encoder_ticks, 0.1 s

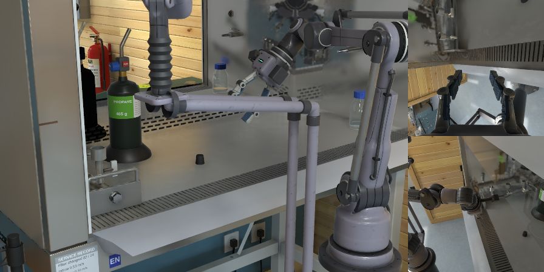R joints 22 -12 94 41 89 -14, 361 22 211, 26 60 -76, -5 -78 -63, 61. Camera -701 937 548, 76 -58 -28, -61 -79 -1
2296,1912,3116,2511,3060,1890,61

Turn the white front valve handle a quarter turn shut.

2263,1980,3248,2609,3055,1916,61
